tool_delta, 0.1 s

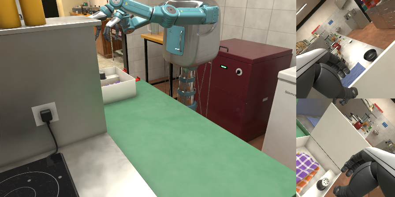R -242 288 1498, -7 100 -6, -75 -9 -65, 36, tips 15 21 124, 21 72 125, 4 72 125. L -306 217 1190, -22 97 -10, 88 25 40, 36, tips 15 -22 124, 21 -72 125, 4 -73 126. Base. Camera 601, -1 44 90, 100 3 0

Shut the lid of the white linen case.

R501500499500500500501t500500500i500499500m500500500 L500496500502500499501t500501500m500500499 B500500500
